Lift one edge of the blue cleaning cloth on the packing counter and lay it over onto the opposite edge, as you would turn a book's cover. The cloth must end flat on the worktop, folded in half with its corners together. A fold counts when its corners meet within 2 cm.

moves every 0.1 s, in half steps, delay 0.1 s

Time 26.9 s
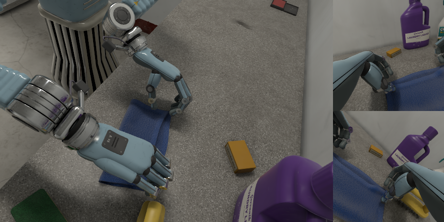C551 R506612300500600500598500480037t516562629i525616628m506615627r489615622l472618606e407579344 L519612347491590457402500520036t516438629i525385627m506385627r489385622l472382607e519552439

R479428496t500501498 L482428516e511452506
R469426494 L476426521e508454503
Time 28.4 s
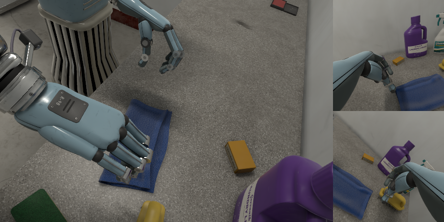C551 R493588297500600500598500480036t516563627i525615627m506615628r489616622l472618606e399567341 L509588360491590457402500520036t516437627i525385627m506385627r489384622l472382607e525537444

L504498521
hold
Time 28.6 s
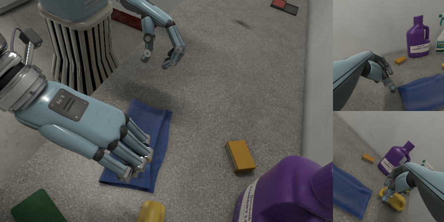C551 R493587297500600500598500480036t516563627i525615627m506615628r489616622l472618606e399567341 L510588363491590456402500521036t516437627i525385627m506385627r489384622l472382607e526536446

hold
hold
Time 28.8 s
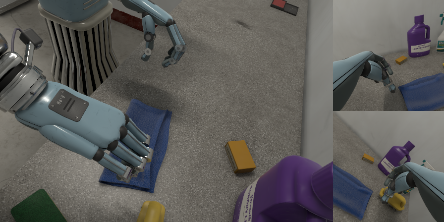C551 R493588297500600500598500480036t516563627i525615627m506615628r489616622l472618606e399567341 L510587364491590457402500520036t516437627i525385627m506385627r489384622l472382607e526536446

L499512487
L499524470
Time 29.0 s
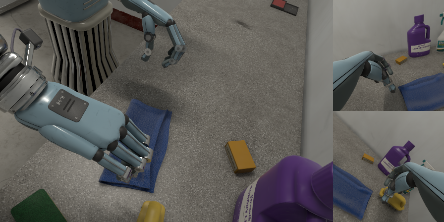C551 R493587297500600500598500480036t516563627i525615627m506615628r489616622l472618606e399567341 L510588363491590457402500520036t516437627i525385627m506385627r489384622l472382607e525537445

L499538456
L499550448
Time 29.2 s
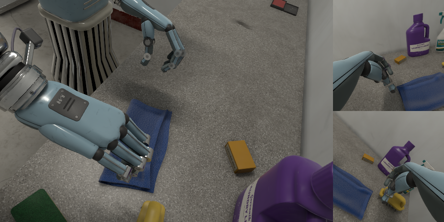C551 R493587297500600500598500480036t516563627i525615627m506615628r489616622l472618606e399567341 L510591359491590457402500520036t516437627i525385627m506385627r489384622l472382607e523540442

L500560449
L503568452e466538472
